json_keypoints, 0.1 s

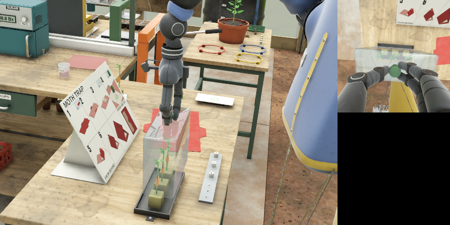R 533 31 279, -2 2 -100, -15 -99 -2, 18, tips 0 -21 176, 15 19 178, -15 19 178. Base. Camera 507 1308 879, 2 -91 -42, -100 -5 7
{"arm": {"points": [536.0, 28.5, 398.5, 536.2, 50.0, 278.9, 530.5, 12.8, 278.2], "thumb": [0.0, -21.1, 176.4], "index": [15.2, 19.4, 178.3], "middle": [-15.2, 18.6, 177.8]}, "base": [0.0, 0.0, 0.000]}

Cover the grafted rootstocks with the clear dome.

{"arm": {"points": [536.3, 28.9, 370.1, 535.7, 43.4, 250.4, 532.1, 20.6, 249.9], "thumb": [0.0, -10.9, 172.8], "index": [15.2, 10.8, 175.5], "middle": [-15.2, 11.9, 175.7]}}
